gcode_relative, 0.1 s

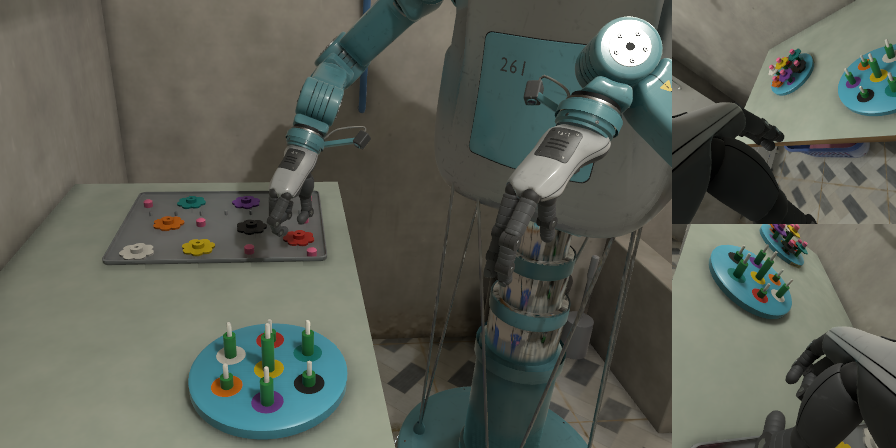R 363 -276 853, 1 1 -100, 98 22 1, 21, tips 16 22 106, 17 72 107, 6 44 73. L 388 132 990, 0 0 -100, -100 0 0, 96, tips 15 12 123, 21 -106 124, 4 -106 125. Base. Camera 931 357 1290, -65 -61 -44, -69 72 2

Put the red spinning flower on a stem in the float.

T1 G91 G1 X-14.4 Y-12.7 Z-6.9 A-0.3 B0.2 C-1.0 S18.6
